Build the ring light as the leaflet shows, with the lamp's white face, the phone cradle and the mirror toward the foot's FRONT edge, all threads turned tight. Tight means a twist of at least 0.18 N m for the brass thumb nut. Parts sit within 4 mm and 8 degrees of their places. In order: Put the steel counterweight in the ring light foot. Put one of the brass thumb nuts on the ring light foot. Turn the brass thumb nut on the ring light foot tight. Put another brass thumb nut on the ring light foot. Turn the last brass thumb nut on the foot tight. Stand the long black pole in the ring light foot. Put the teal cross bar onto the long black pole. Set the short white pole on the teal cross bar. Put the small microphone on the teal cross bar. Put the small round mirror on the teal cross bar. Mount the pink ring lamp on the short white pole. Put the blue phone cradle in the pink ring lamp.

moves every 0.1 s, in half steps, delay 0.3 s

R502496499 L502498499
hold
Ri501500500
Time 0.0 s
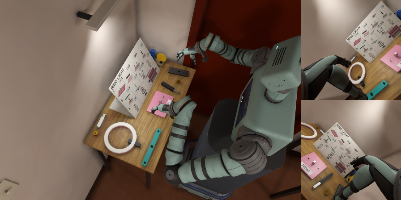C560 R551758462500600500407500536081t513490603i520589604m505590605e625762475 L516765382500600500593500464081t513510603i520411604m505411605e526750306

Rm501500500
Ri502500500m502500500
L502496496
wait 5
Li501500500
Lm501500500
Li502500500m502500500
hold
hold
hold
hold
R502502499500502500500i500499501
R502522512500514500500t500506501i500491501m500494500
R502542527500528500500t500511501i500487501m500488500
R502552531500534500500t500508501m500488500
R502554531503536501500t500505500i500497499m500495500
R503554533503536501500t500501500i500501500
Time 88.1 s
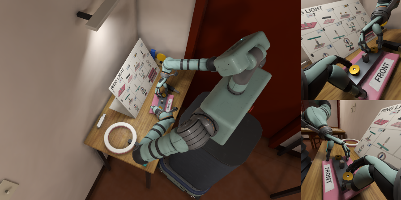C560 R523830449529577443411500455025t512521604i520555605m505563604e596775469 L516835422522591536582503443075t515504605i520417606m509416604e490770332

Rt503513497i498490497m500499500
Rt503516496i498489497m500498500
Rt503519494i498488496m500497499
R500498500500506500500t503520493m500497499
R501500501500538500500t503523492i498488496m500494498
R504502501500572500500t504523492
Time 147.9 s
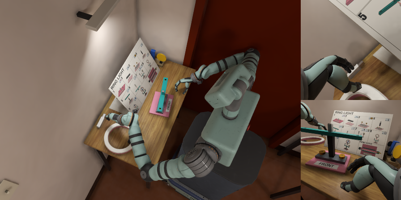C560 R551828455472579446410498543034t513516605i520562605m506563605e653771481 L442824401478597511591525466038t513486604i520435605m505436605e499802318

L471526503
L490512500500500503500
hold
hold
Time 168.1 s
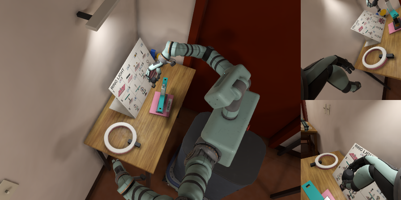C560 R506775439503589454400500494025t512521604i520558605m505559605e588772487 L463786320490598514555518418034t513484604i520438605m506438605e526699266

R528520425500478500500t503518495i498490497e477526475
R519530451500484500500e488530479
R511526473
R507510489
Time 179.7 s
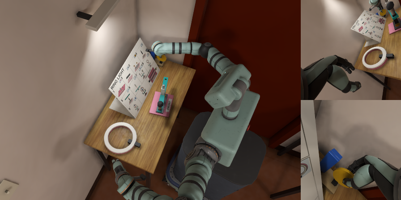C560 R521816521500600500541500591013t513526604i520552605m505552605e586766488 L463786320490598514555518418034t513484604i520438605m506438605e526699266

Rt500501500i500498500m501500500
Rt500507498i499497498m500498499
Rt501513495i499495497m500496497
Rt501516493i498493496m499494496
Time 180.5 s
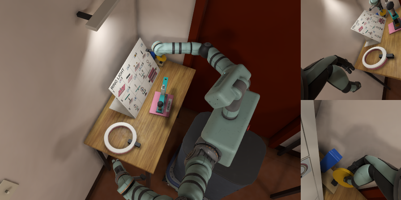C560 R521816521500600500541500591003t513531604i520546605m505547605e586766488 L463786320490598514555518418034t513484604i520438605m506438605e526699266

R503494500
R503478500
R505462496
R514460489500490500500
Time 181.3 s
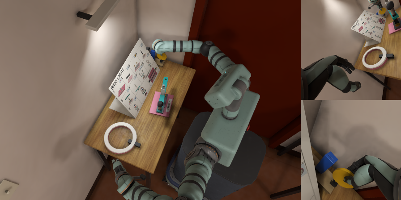C560 R522811520500600500538500593003t513531604i520546606m505547605e588763490 L463786320490598514555518418034t513484604i520438605m506438605e526699266

R528492471499464498500
R520496473499464498500
R514496476500464500500
R512496477500464500500
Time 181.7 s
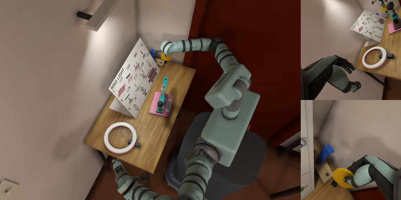C560 R529807514499600501515499599003t513531604i520546606m505547605e601760493 L463786320490598514555518418034t513484604i520438605m506438605e526699266

R512498477499464498500
R511498478499464498500
R509498477498464501500
R509498477498464501500
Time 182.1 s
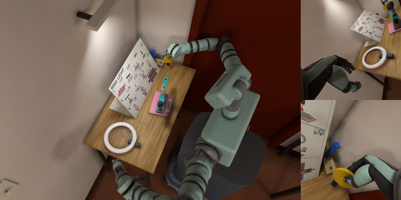C560 R532806510500600501491499600003t513531604i520546606m505547605e610759494 L463786320490598514555518418034t513484604i520438605m506438605e526699266

R512498477500464500500
R511496478500464500500
R511498478500464500500
R511498478500466500500
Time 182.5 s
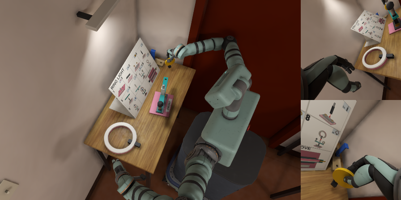C560 R534807504500600500460500592003t513531604i520546606m505547605e618758494 L463786320490598514555518418034t513484604i520438605m506438605e526699266

R509498477500466500500
R509498477498464501500
R511498475497464500500
R512498477499464498500
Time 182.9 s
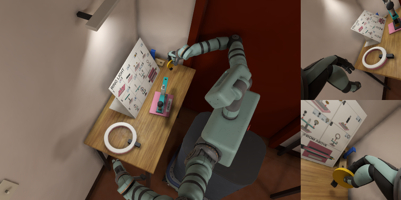C560 R536807500500600501440499580003t513531604i520546606m505547605e625755494 L463786320490598514555518418034t513484604i520438605m506438605e526699266

R511498478500464500500
R509498477500464500500
R509496477500464500500
R511498478500464500500
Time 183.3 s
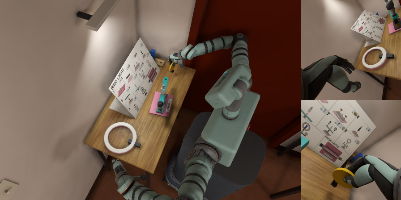C560 R538807495501600501420500560003t513531604i520546606m505547605e630752493 L463786320490598514555518418034t513484604i520438605m506438605e526699266

R511498478498466501500
R507498486498480501500
hold
hold
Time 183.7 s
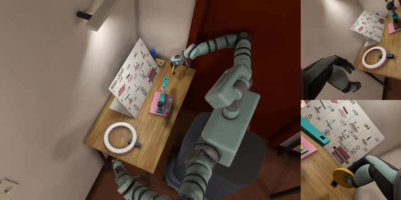C560 R540807489500600501406500533003t513531604i520546606m505547605e634748492 L463786320490598514555518418034t513484604i520438605m506438605e526699266

R502496499 L502496499
R502488499 L503490497
R503478500e499486498 L503478497e502484499
R503466500e502478496 L504466499501500502500e499472496
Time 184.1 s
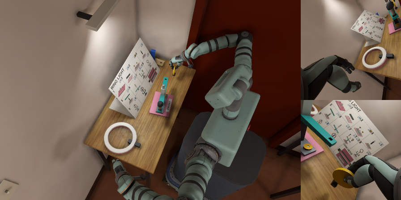C560 R541807488500600500403500524003t513531604i520546606m505547605e635747492 L463786320490598514555518418034t513484604i520438605m506438605e526699266

R503456497e502472496 L504458499e496462495
R505450496e502470496 L505452496e499458498
R502446499e502464496 L503446497e501454502
R500452500e499466496 L502452499e499458498
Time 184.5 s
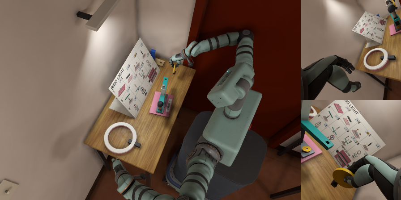C560 R541802488500600501403500524003t513531604i520546606m505547605e636744492 L463781320489598515554518418034t513484604i520438605m506438605e527695266

R500458500e499470496 L500458500e496462495
R502460499e502470496 L500460500e496464495
R502458499e502468496 L502458499e497462497
R502456499e500466497 L503456497e499460498
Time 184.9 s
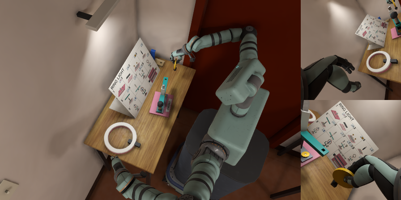C560 R541792487500600500403500524003t513531604i520546606m505547605e636736491 L463771320489598515554518418034t513484604i520438605m506438605e527685266

R503454500e500464497 L503456497e499460498
R502460499e500466497 L502460499e497464497
R502460499e499468496 L502460499e497464497
R502458499e500466497 L502460499e496462498
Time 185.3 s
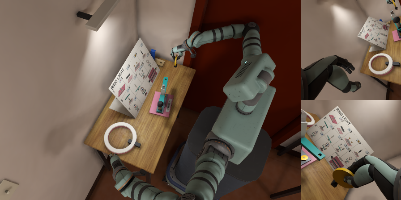C560 R541782488500600500403500524003t513531604i520546606m505547605e636728490 L463761320489598515554518418034t513484604i520438605m506438605e527676265

R502456499e500462497 L503456500e497460500
R502460499t503514495e497464497 L503458500e497462497
R503458500e499464498 L502458499e496462498
R503456500e499460498 L500456497e497460500
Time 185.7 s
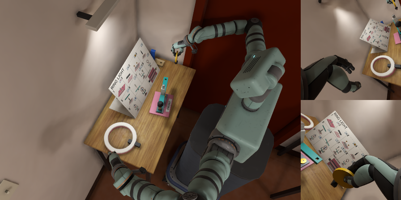C560 R541773487500600500403500525003t513531604i520546606m505547605e637721489 L463752320489598515554518418034t513484604i520438605m506438605e527668265

R500458500e499462498 L502458499e497460500
R500464500e497466497 L502464499e493466498
R502474499e497470497 L500472500e491472495
R503484497 L502484499499500498500e493484498
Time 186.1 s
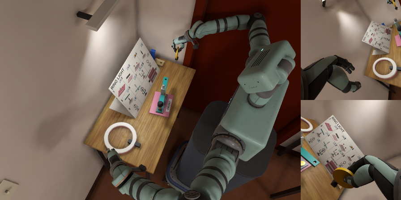C560 R541764488500600500403500524003t514531604i520546606m505546605e637712488 L463743320489598515554518418034t513484604i520438605m506438605e526659265

Le497496500
hold
hold
L503494500
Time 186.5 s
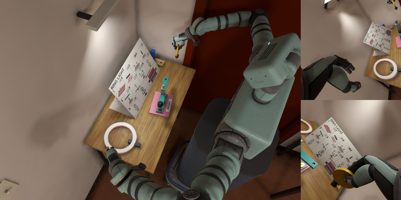C560 R541760488500600500403500524003t514531604i520546606m505546605e636705488 L463738320490598514554518418034t513484604i520438605m506438605e525652264

hold
R501496494500492500500
R496500485500478500500
R492502475500468500500
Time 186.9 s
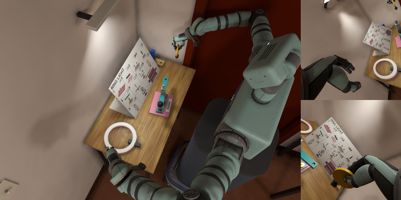C560 R541760488500600500403500524003t514531604i520546606m505546605e636706488 L463739320490598514555517418034t513484604i520438605m506438605e525653264

R491502471500462500500
R493502472500462500500
R494504477498462501500
R494504477498462501500
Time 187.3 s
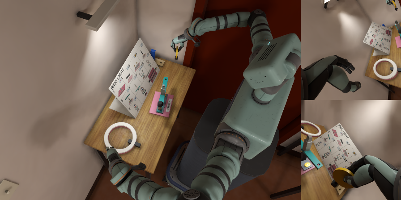C560 R539761484500600501400500507003t514531604i520546606m505546605e635707488 L463739320490598514555517418034t513484604i520438605m506438605e525653264

R494502477500462500500
R492502478500462500500
R492502481498462501500
R495504481498462501500
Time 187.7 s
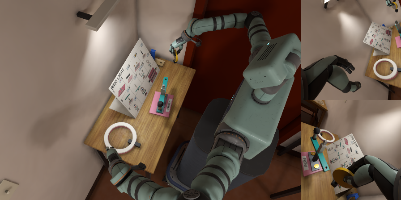C560 R537762479500600500403500477003t514531604i520546606m505546605e632709488 L463739320490598514555517418034t513484604i520438605m506438605e525652264

R495504481500462500500
R493504482500462500500
R493502482500462500500
R494502484500464500500
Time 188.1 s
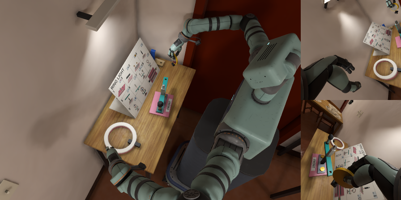C560 R535764475499600499412499453003t514531604i520546606m505546605e628713488 L463739320490598514555517418034t513484604i520438605m506438605e525652264

R496504485499464498500
R494504487499462498500
R494504487500462500500
R494502487500462500500t501514495i498491496
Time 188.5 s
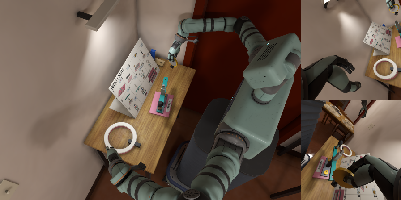C560 R533765471500600499431499428003t514531604i520546606m505546605e621717487 L463739320490598514555517418034t513484604i520438605m506438605e525652264

R495502488500462500500
R495502488500462500500
R497504490500464500500
R495504491500464500500
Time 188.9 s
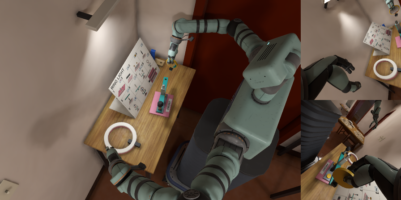C560 R532767468501600498452499412003t514531604i520546606m505546605e613719486 L463739320490598514555517418034t513484604i520438605m506438605e525652264

R495504491500462500500
R495504491500462500500
R496502493500462500500
R498504494500464500500
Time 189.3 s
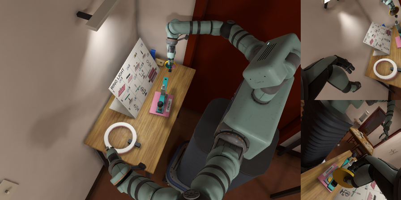C560 R530768466501600498482498402003t513530604i520546605m505546605e604720483 L463739320490598514555517418034t513484604i520438605m506438605e525652264

R498504494500464500500
R496502493502462499500
R495502494502462499500
R496504495499462498500
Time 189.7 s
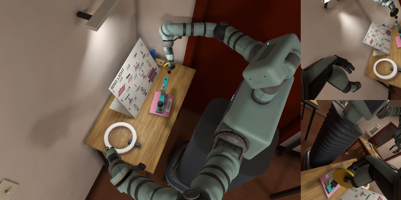C560 R529770465502600498508497400003t513530604i520546605m505546605e595720480 L463739320490598514555517418034t513484604i520438605m506438605e525652264

R497504497500462500500
R499504496500462500500
R499504496500462500500
R497504497502464499500
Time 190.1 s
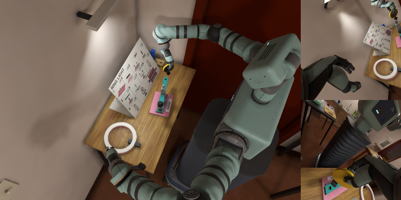C560 R528772463503600498540497408003t513530604i520546605m505546605e586719476 L463739320490598514555517418034t513484604i520438605m506438605e525652264

R499504498502464499500
R499504498500462500500
R500504497500462500500
R500504497500462500500e476488484
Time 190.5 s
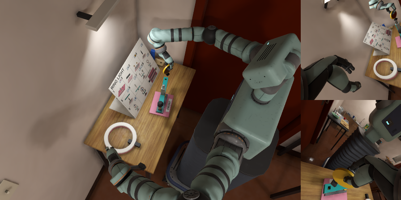C560 R527773463504600499564496423003t513530604i520546605m505546605e579718472 L463739320490598514555517418034t513484604i520438605m506438605e525652264

R499504498500462500500
R500504500500464500500e474486485
R500504500500462500500e479480487
R500504500502462499500
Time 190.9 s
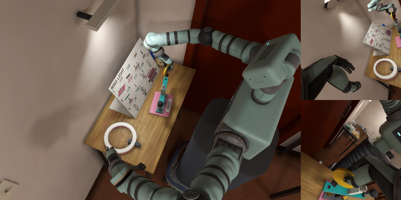C560 R526775462505600500581496442003t513530604i520546605m505546605e573717468 L463739320490598514555517418034t513484604i520438605m506438605e525652264

R499504498502462499500e484492484
R500508500500468500500
R503518500
R506520501501496502500
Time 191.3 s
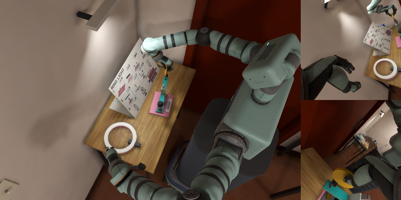C560 R525776462506600501596495471003t513530604i520546605m505546605e569714465 L463739320490598514555517418034t513484604i520438605m506438605e525652264

R504510502
hold
R503498500
hold
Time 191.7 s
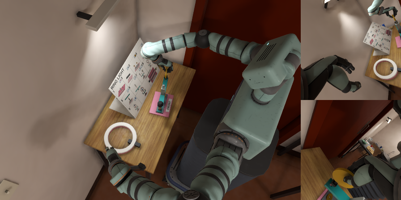C560 R525780462505600502598495482003t513530604i520546605m505546605e568716463 L463739320490598514555517418034t513484604i520438605m506438605e525652264

hold
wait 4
R506496498500504500500
R506496495501506502500
R506498498500504503500
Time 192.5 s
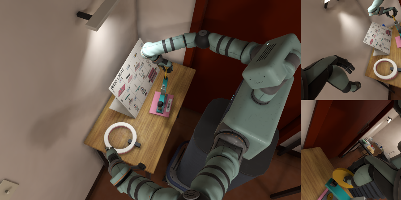C560 R525780462505600503598496482003t513530604i520546605m505546605e568716463 L463739320490598514555517418034t513484604i520438605m506438605e525652264

R504500499
R503502500
R503502500
R503504500
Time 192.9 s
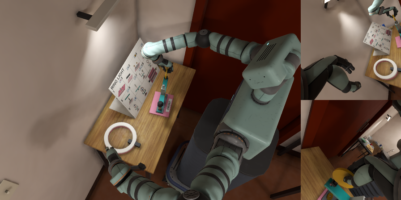C560 R525781462504600503598497479003t513530604i520546605m505546605e569716464 L463739320490598514555517418034t513484604i520438605m506438605e525652264

R503506500
R504512502
R506518501500502500500
R511514504497506500500
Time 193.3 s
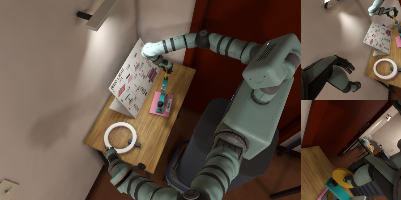C560 R525782462504600502598497479003t513530604i520546605m505546605e569717463 L463739320490598514555517418034t513484604i520438605m506438605e525652264

R515508506496510501500
R511502504496508501500
hold
hold
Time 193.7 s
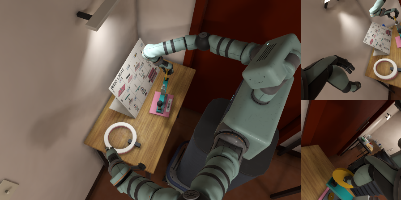C560 R527785462504600501597496476003t513530604i520546605m505546605e569720462 L463739320490598514555517418034t513484604i520438605m506438605e525652264

hold
Rt501508498i499496499m500497499 Lt500505500i500495500m499494500
Rt500499500i500499500m500499500
Ri500501500m500501500
Rt500498500i500502500m500502500 Lm500498500
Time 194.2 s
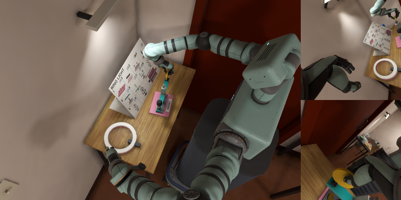C560 R527786462504600499596496474003t513530604i520546605m505546605e570720463 L463739320490598514555517418034t513484604i520438605m506438605e525652264

Rt500499500i500503500m500503500
Rt500498500i500503500m500503500
Rt500492500i500510500m500509500
Rt500494500
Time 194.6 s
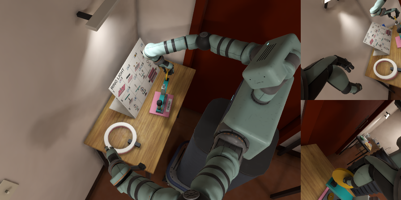C560 R527786462504600499596496474007t513528604i520547606m506548605e570720463 L463739320490598514555517418043t513488604i520433605m505432605e525652264

Rt500495500
hold
hold
hold
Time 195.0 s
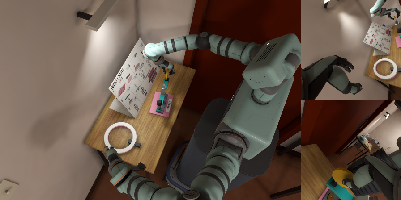C560 R527786462504600499596496474019t513523605i520555606m506555605e570720463 L463739320490598514555517418044t513489604i520433605m505432605e525652264

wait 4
R503484500
R503458500
R503438497498502504500
R505430491495506507500
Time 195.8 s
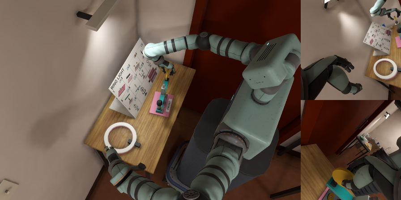C560 R527786462504600499596496474024t513521605i520558606m506557605e570720463 L463739320490598514555517418044t513489604i520433605m505432605e525652264

R507434481492512512500
R511444470488516520500
R513454466486520524500
R514460467485522526500
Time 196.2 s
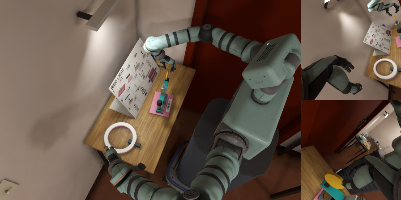C560 R527773461500600498596499471024t513521605i520558606m506557605e573712469 L463739320490598514555517418044t513489604i520433605m505432605e525652264

R514464470482522525500
R511466473484520524500
R511470475485520526500
R511474478485522526500
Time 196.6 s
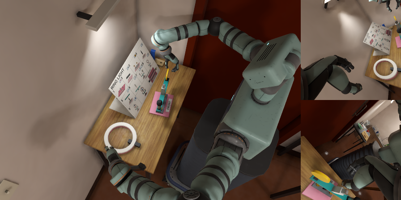C560 R528764454483598491590512458024t513521605i520558606m506557605e584710478 L463739320490598514555517418044t513489604i520433605m505432605e525652264

R509478480485522526500
R509480482485520526500
R510484487485520526500
R508486488485520526500
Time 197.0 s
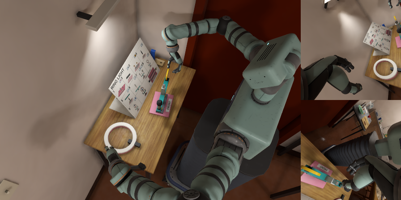C560 R530757448460590484577524441024t513521605i520558606m506557605e596713483 L463739320490598514555517418044t513489604i520433605m505432605e525652264

R508488488485520526500
R507490489485520526500
R507488489485520526500e556526498
R508488488485520526500
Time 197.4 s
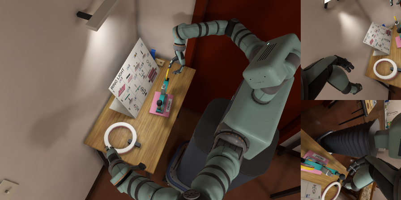C560 R530754445443580483564530429024t513521605i520558606m506557605e608718485 L463739320490598514555517418044t513489604i520433605m505432605e525652264

R508490488486520527500
R507490489486520527500
R505488488485520526500
R505488488485520526500
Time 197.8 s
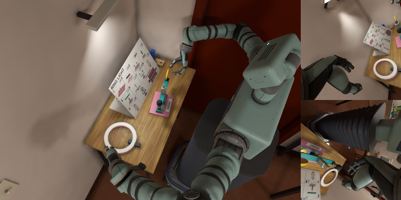C560 R531751442424564486543532415024t513521605i520558606m506557605e620724484 L463739320490598514555517418044t513489604i520433605m505432605e525652264

R507490486486520527500
R507490486488520526500
R507490486486522524500
R504490486485522526500
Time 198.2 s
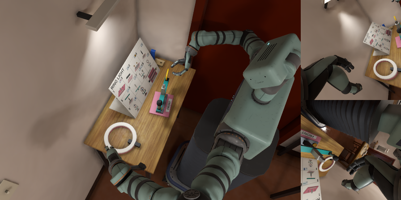C560 R531748440412546493523528407024t513521605i520558606m506557605e631733480 L463739320490598514555517418044t513489604i520433605m505432605e525652264

R504488486486520527500
R506488485486520527500
R504490486486520527500
R504490486488520526500
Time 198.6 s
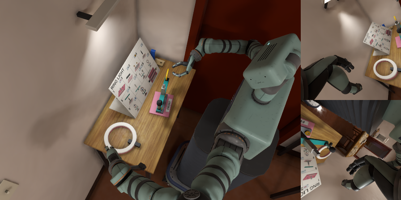C560 R532746437404528504502521402024t513521605i520558606m506557605e640743473 L463739320490598514555517418044t513489604i520433605m505432605e525652264

R504488486486520524500
R504488486485522526500
R504492492489516522500
R502494496496508511500
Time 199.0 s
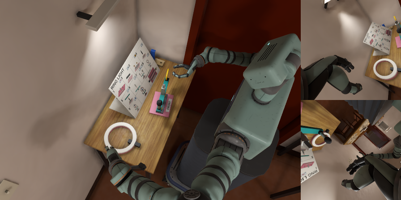C560 R532743435402510517484509402024t513521605i520558606m506557605e647754459 L463739320490598514555517418044t513489604i520433605m505432605e525652264

hold
R501498502
hold
hold
